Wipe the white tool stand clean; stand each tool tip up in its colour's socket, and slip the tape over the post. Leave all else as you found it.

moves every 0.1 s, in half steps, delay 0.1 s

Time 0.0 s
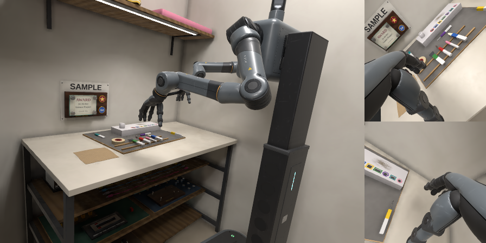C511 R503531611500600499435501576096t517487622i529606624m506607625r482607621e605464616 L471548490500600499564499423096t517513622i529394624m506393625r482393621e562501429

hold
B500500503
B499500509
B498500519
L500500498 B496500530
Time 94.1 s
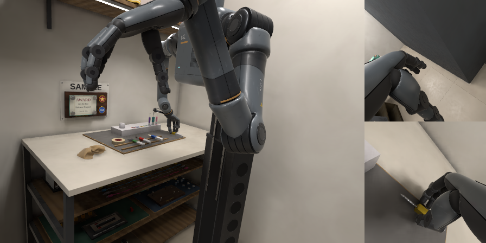C511 R490589613512599491559500581023t517527624i525567625m506566625r487541567e467457574 L482500336500600500589500546096t517513622i529394623m506393625r482393621e542525377

Rt500503500i500498500m500496499
Rt500505500i500496500m500494499
Rt500505500i500496500
Rt500504500i500495500m500496500
Rt500504500i500495500m500496500
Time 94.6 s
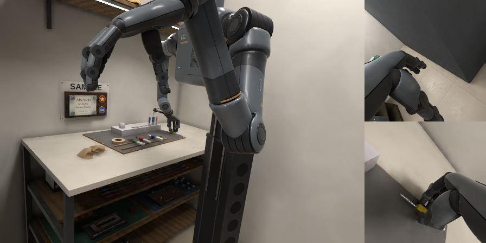C511 R490589612512599491559500581014t517531624i525563625m506561624r487541567e467457574 L482500336500600500589500546096t517513622i529394623m506393625r482393621e542525377

Rt500499500i500495500m500501500
Rt500501500i500499500m500499500
Rt500506498i500498499m500497499r500500499
Rt501512496i500496498m500495498r500500497
Rt501514496i500494498m500494498
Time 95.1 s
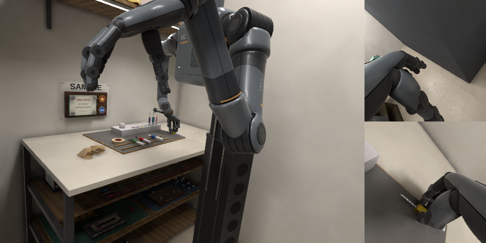C511 R490589613512599491559500581011t517532624i525560625m506560625r487541566e467457574 L482500336500600500589500546096t517513622i529394623m506393625r482393621e542525377

Rm500494497r500500497
Rr500500497
Rr500500497
Rr500500497
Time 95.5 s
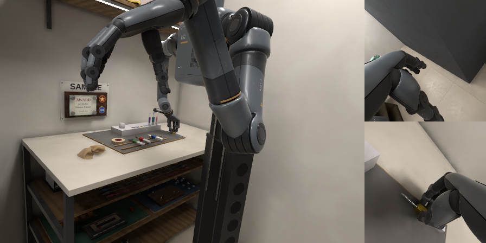C511 R490589612512599491559500581009t517534623i525560625m506559624r487541562e467457574 L482500336500600500589500546096t517513622i529394623m506393625r482393621e542525377

hold
Rr500501497
R500494500
R500488500498500500500
R500472500r500501498
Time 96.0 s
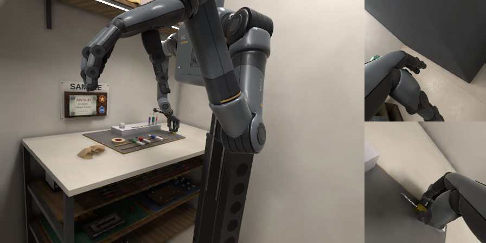C511 R490588612512599491559500581009t517534623i525560625m506559624r487541558e467456574 L482500336500600500589500546096t517513622i529394623m506393625r482393621e542525377

R498456498498502502500
R492448498498506506500
R484448499497512512500
R470458499497516524500
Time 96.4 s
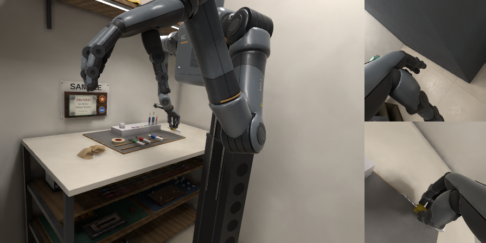C511 R489580612510599490561502579009t517534623i525560625m506559624r486542556e465448572 L482500336500600500589500546096t517513622i529394623m506393625r482393621e542525377

R460470502500516534500
R456478500506512544500
R454480496514508549500
R457480484523504553500
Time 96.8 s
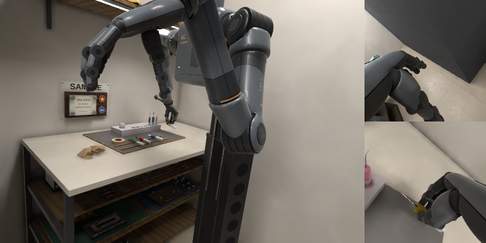C511 R481573613485598491567517573009t517534623i525560625m506559624r486542556e463440569 L482500336500600500589500546096t517513622i529394623m506393625r482393621e542525377

R463478480531500551500
R467476476538500550500
R460478466543500552500
R458480462548504550500
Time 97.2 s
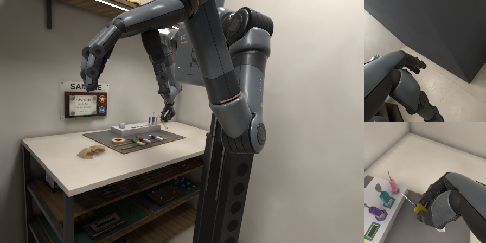C511 R471568610450586511559525576009t517534623i525560625m506559624r486542556e462438569 L482500336500600500589500546096t517513622i529394623m506393625r482393621e542525377

R452482462550506548500
R448484460552508546500
R444486459552510544500
R444488461548510540500
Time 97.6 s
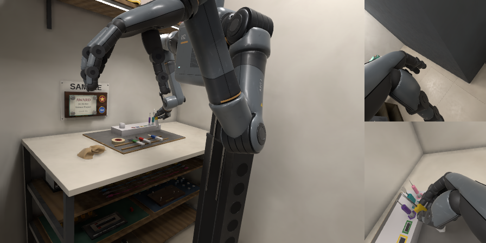C511 R460562604427555540556515582009t517534623i525560625m506559624r486542556e468450574 L482500336500600500589500546096t517513622i529394623m506393625r482393621e542525377

R444490463544510536500
R447494477533508526500
R452502494521506519500
R454508510511502511500
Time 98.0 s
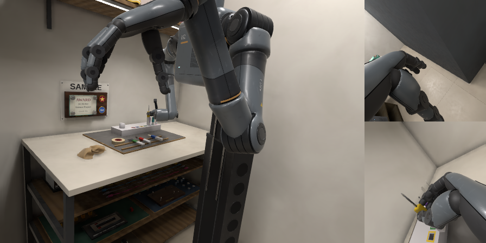C511 R449558598421522558560502580009t517534623i525560625m506559624r486542556e472468575 L482500336500600500589500546096t517513622i529394623m506393625r482393621e542525377

R459512520
R469512520
R481508515
R490504508
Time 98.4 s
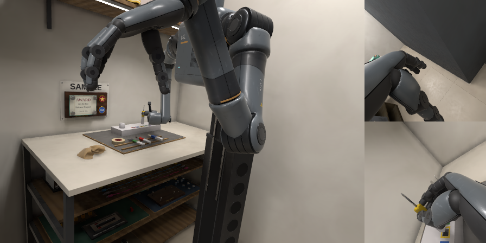C511 R440560601421515560560501580009t517534623i525560625m506559624r486542556e472473574 L482500336500600500589500546096t517513622i529394623m506393625r482393621e542525377

hold
hold
hold
R500502500502500498500
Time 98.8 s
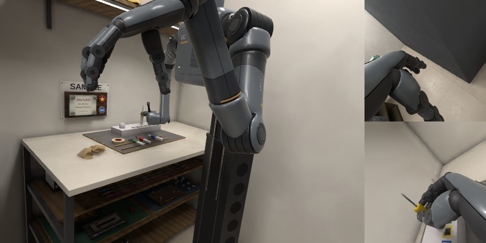C511 R439561602421515560560501580009t517534623i525560625m506559624r486542556e472473574 L482500336500600500589500546096t517513622i529394623m506393625r482393621e542525377

R500506498
R500510498504500498500
R500510498504500498500
R502510498502500498500
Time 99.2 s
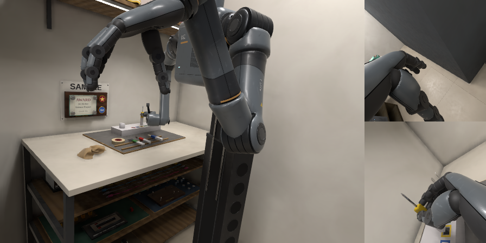C511 R439562602421515560560499580009t517534623i525560625m506559624r486542556e472475573 L482500336500600500589500546096t517513622i529394623m506393625r482393621e542525377

R500510500
R500510500
R500508500t502511497i499493498m500494498
R500508500
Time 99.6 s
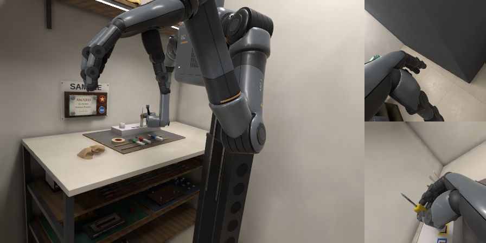C511 R439565602421515560560498580009t517534623i525560625m506559624r486542556e472477573 L482500336500600500589500546096t517513622i529394623m506393625r482393621e542525377

R500508500
R500508500
R500510500
R500512498
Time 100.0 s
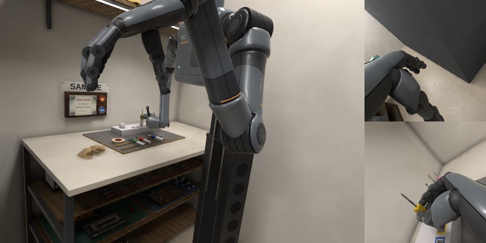C511 R439566602421515560560498580009t517534623i525559625m506559624r486542556e473479572 L482500336500600500589500546096t517513622i529394623m506393625r482393621e542525377

R500512498
R500510500
R502510500
R502510500
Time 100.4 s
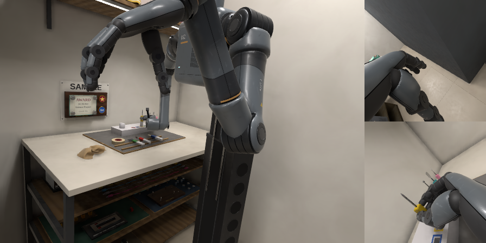C511 R439569602421515560560498580009t517534623i525559625m506559624r486542556e473482572 L482500336500600500589500546096t517513622i529394623m506393625r482393621e542525377

R500510500
R500510500
R500508500
R500508500
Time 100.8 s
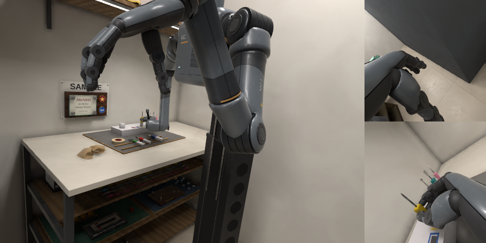C511 R439571602421515560560498580009t517533623i525559625m506559624r486542556e474484571 L482500336500600500589500546096t517513622i529394623m506393625r482393621e542525377

R500508500
R500508500
R500508498
R500508498
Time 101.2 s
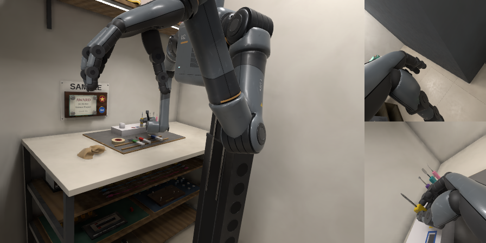C511 R439573602421515560560498580009t517534623i525559625m506559624r486542556e474485570 L482500336500600500589500546096t517513622i529394623m506393625r482393621e542525377

R500500500
hold
hold
hold
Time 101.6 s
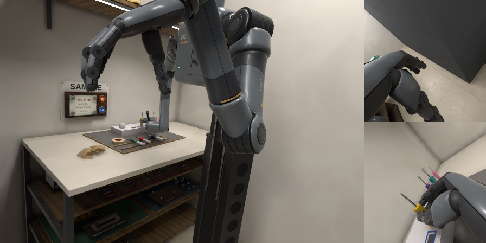C511 R439573602421515560560498580009t517534623i525559625m506559625r486542556e474486570 L482500336500600500589500546096t517513622i529394623m506393625r482393621e542525377

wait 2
Rt501510497i500495498m500495498
R500500500t500504499i500498499m500498499
Rt500499500i500501500m500501500
Rt500499500i500501500m500501500
